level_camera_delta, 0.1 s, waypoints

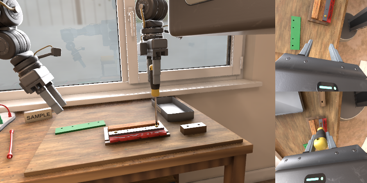R 45 107 615, 0 100 0, 31 0 -95, 33. L -237 163 560, 47 88 10, 20 0 -98, 56. Camera 1048, -1 23 97, 100 5 0

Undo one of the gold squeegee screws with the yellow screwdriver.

R502502498500421500468 L500500500
